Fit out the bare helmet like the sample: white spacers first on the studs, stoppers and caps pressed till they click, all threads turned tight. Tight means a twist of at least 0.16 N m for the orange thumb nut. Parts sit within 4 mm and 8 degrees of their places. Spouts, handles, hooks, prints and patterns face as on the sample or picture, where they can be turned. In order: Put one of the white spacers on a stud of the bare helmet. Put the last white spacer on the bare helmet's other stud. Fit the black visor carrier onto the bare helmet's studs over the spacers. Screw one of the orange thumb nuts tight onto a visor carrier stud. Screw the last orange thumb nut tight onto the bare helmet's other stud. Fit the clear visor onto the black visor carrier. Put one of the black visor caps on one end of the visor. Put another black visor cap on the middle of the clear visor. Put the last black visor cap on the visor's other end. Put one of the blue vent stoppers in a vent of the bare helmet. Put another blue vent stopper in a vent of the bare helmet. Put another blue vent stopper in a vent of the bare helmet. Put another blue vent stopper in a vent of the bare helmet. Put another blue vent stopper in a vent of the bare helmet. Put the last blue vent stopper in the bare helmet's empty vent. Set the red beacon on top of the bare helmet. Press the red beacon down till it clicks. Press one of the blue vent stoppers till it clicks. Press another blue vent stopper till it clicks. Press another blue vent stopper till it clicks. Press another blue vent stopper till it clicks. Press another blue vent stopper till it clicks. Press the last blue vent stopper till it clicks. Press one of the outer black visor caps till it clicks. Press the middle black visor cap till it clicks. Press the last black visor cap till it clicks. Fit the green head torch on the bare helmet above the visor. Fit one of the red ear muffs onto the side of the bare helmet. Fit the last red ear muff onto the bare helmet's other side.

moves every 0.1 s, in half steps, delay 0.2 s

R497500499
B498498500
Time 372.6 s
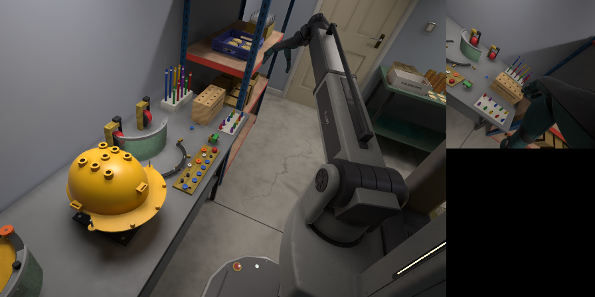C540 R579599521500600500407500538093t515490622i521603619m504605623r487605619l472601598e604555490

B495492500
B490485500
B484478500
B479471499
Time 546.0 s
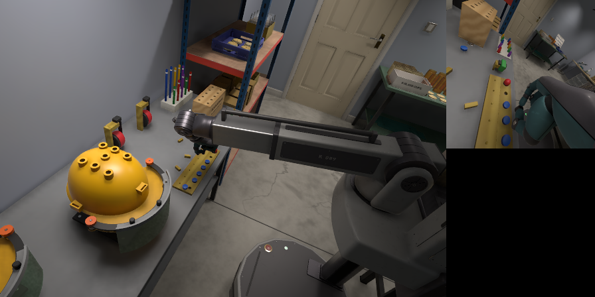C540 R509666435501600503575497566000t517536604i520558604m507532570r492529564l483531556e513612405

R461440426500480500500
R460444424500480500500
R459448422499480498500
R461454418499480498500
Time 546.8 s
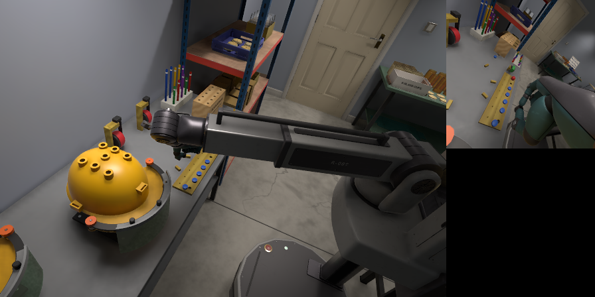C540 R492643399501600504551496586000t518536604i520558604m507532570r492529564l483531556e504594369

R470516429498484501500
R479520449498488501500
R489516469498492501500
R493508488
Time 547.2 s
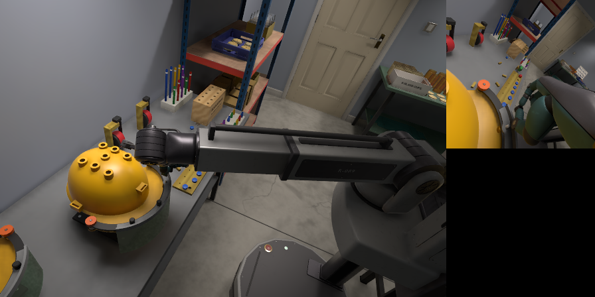C540 R485644381502600505539495592000t518536604i520558604m507532570r492529564l483531556e501596355

hold
hold
R501500502
R501502502
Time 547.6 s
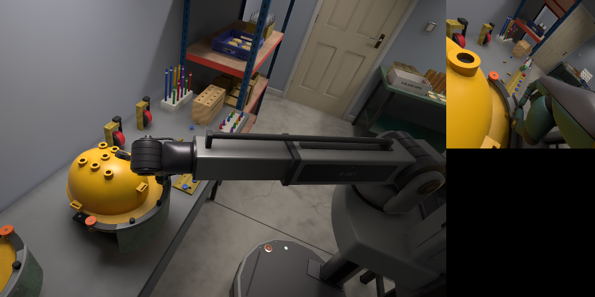C540 R483646378501600504537496593000t518536604i520558604m507532570r492529564l483531556e501596353

R501504502
R502506503
R502508503
R499510503
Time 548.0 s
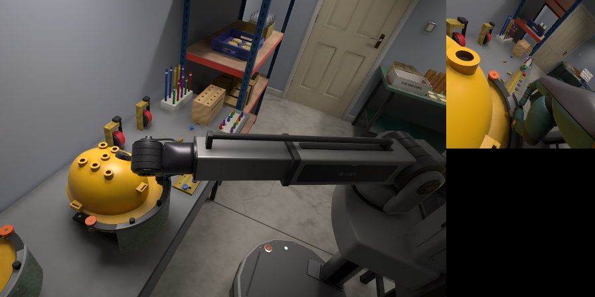C540 R484647378501600504537496593000t518536604i520558604m507532570r492529564l483531556e501597353

R499510503
R499510503
R499508503
R500508504
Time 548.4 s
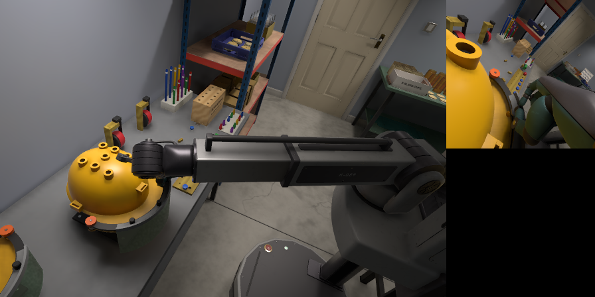C540 R484649378501600504537496593000t518536604i520558604m507532570r492529564l483531556e501599353

R499500503t502510493
hold
hold
hold
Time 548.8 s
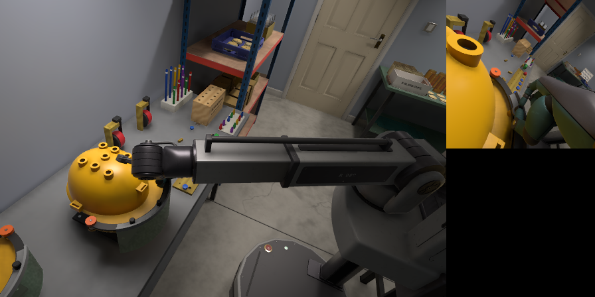C540 R484649378501600504537496593000t518536604i520558604m507532570r492529564l483531556e501599353

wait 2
R500500504t502507496i500494497
Rt501502499i500498499r500500499
Rt500499500i500501500r500500499
Rr499500500
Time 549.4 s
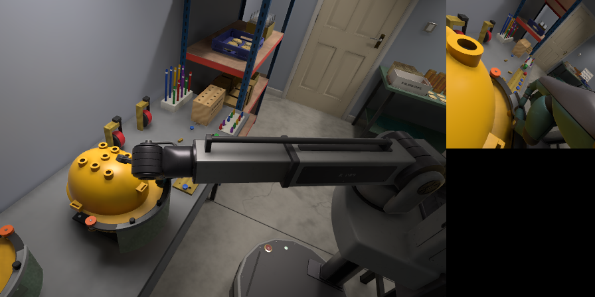C540 R484649378501600504537496593000t519536604i520558604m507532570r492529564l483531556e501599353

Rt500499500i500502501r499500500
Rt500499500r500500499
Rt500496500i500504501r500500499
Rt499492500i499508501m500501506r500500503l500501504
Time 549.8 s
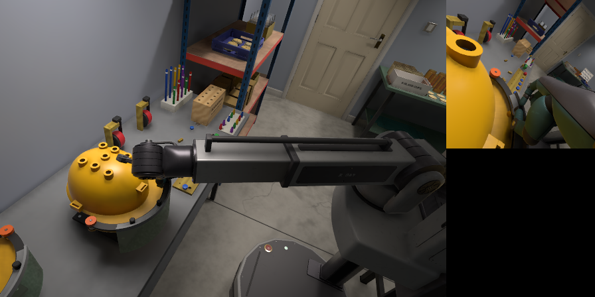C540 R484649378501600504537496593000t519535605i520559605m507532570r492529564l483531556e501599353

Ri498507500m500502509r500499506l500500505
Rt499498499i499504500m500503510r499501509l500501509
R501496502i499502500m500503509l500500505
R501486502i499501500m500502507l500500506
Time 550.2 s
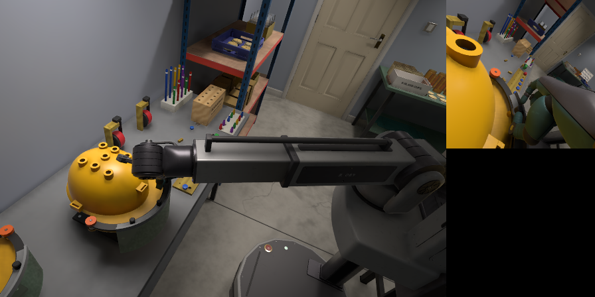C540 R484649378501600504537496593007t518528604i519566605m507533577r492528569l482531560e501599353

R502478503i499500500m500501505r500501503l500500505
R507478508500496500500r500501503
R516482511500492500500m500501502r500501503
R532484518499488498500l500501502
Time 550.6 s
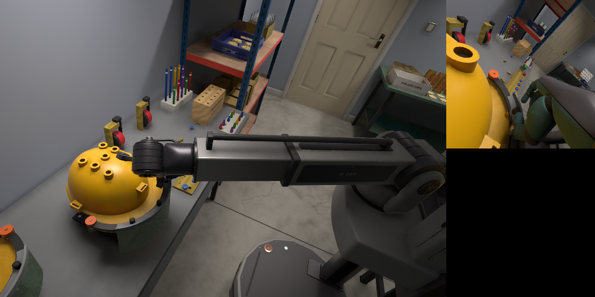C540 R484646379501600504537496593007t517529604i518567605m507536585r491530576l482531567e502596353

R540484525500484500500
R535488524500484500500
R525492518500490500500l500501501
R512496512500496500500l500501501
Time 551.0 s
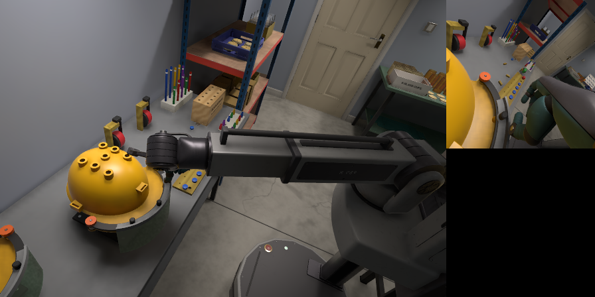C540 R491642382501600504527496596007t517529604i518567605m507536587r491531578l482532569e513593357

R503500505
hold
hold
R505510509500494500500t500498500i500502500
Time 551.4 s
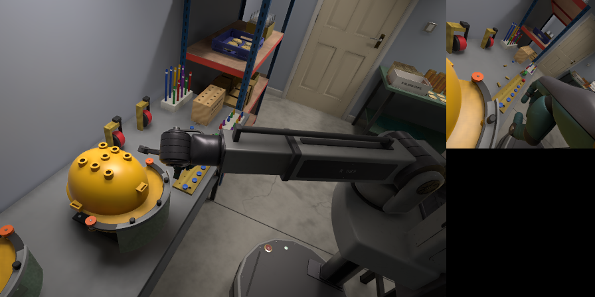C540 R494642384501600504524496597007t517529604i518567605m507536587r491531578l482532570e515593358

R510522517500490500500t499495500i499504500
R518536527500484500500
R522548533500476500500
R525560539501472502500
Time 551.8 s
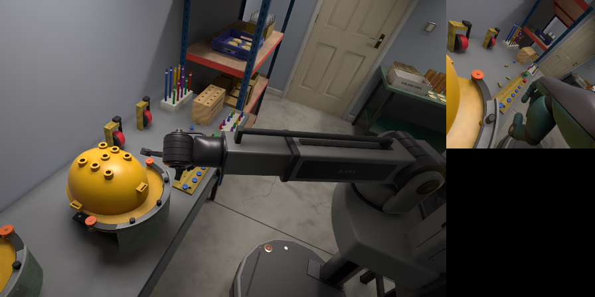C540 R495645386501600504518496598012t517526604i517570605m507537587r491531578l482532570e519597360

R524568541501470502500
R523574542500468500500
R520576542500468500500
R513576541500468500500
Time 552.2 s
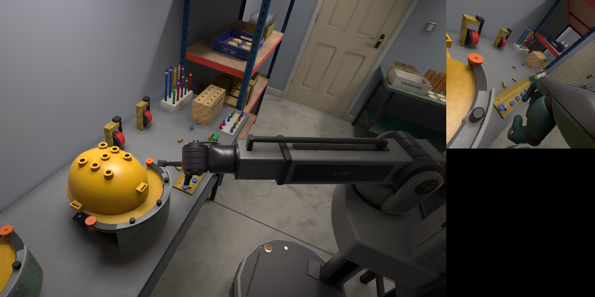C540 R501659394499600504496496600014t517524604i517571605m507537587r491531578l482532570e531609368

R503574540500468500500
R495568535500470500500
R490558529500476500500
R489542521500482500500
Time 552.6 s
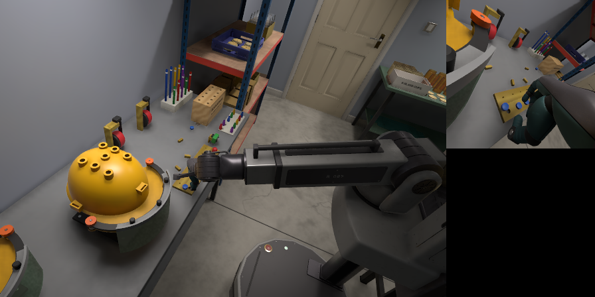C540 R503676403499600504472496596014t517524604i517571605m507537587r491531578l482532570e539622376

R491528512500488500500
R494514506
hold
hold
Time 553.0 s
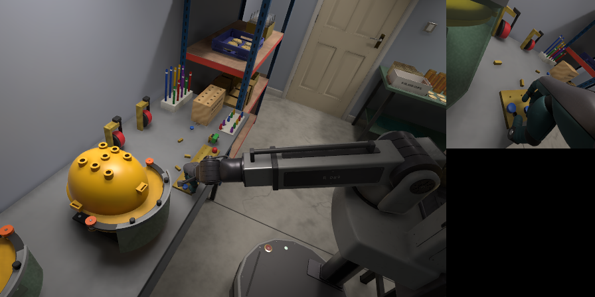C540 R501684406499600504461496592014t517524604i517571605m507537587r491531578l482532570e539628379

hold
R494508506
R490516506
R490522506
R491524505
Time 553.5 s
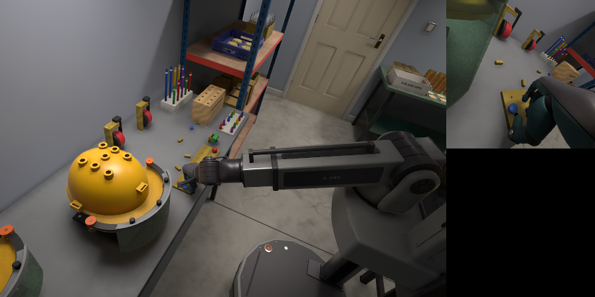C540 R500686407499600504461496592014t517524604i517571605m507537587r491531578l482532570e538629380

R495522503
R498520501
hold
hold
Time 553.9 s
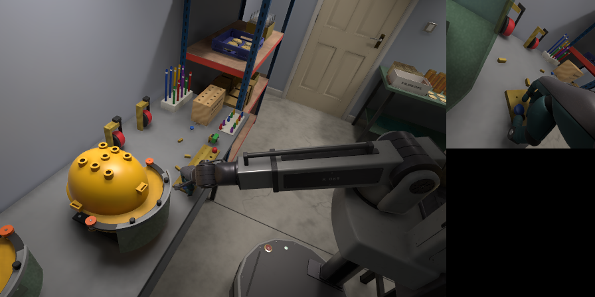C540 R498691407499600504461496592014t517524604i517571605m507537587r491531578l482532570e536634380

R501500502
hold
Rt500501501i500498500
Rt501505501i501495500
Rt501505500
R499500503i501495500
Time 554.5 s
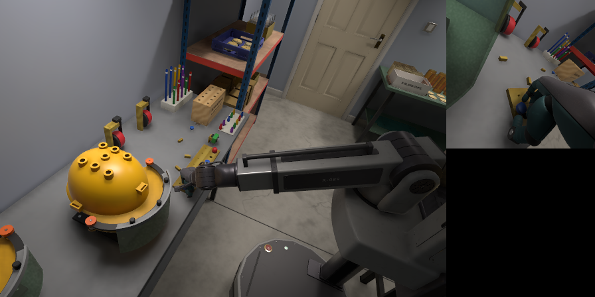C540 R498691407499600504461496592013t517524604i517570605m507537587r491531578l482532570e536634380

Rt500502499i500495499
Rt500502500i500495499
Rt500501500i500498499
Rt500500499i500498499m500499499r500500499
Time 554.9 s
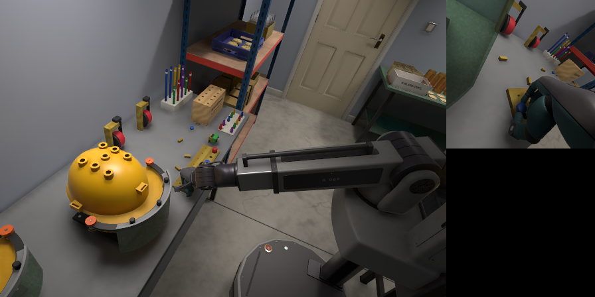C540 R498691407499600504461496592006t517529604i518564605m507537587r491531578l482532570e536634380

Rt501503498i501496498m500498496r500499496l501499497
Rl502499496
Rt500505499i501495498m500498496r500499496
Ri501494497m500498496r500499496l502500496
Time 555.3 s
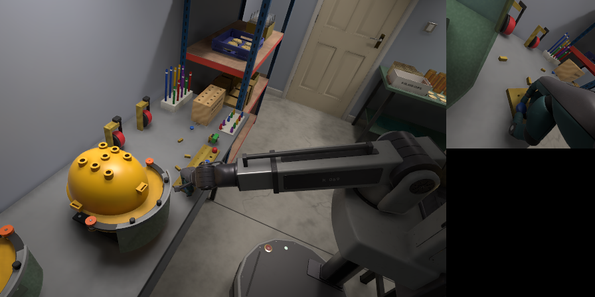C540 R498691407499600504461496592004t518530603i518562605m507535584r491531577l482532568e536634380

Rm500498496r500499496l501499496
Rm500499496r500499496l501499496
Rm500499496r500499496l501499496
Rm500499496r500499496l501500497
